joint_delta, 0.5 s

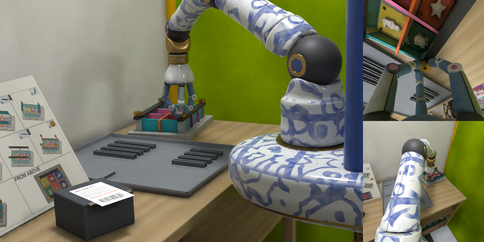R joints 27 58 -18 62 18 63 129, 557 -342 882, 1 1 -100, -99 -11 -1, 19, tips 0 -15 145, 17 9 146, -18 -1 144. Torso joints 537. Base. Camera -246 1245 1286, 44 -87 -24, -90 -44 -4

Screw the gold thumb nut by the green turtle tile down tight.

R484501464508535503654485t501511494i479497490m519502493 B500500500
